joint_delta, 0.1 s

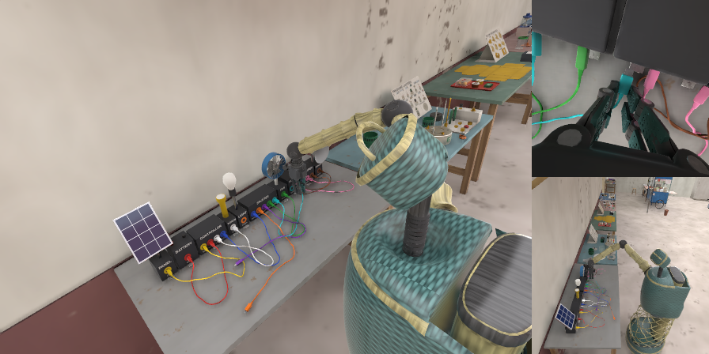R joints 123 45 38 91 -65 -65 30, 804 -382 56, 0 0 -100, 0 -100 0, 17. Torso joints 546. Base. Camera -154 532 976, 68 -51 -52, -66 -74 -14

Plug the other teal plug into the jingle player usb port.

R500500500501499501501483 B500500500
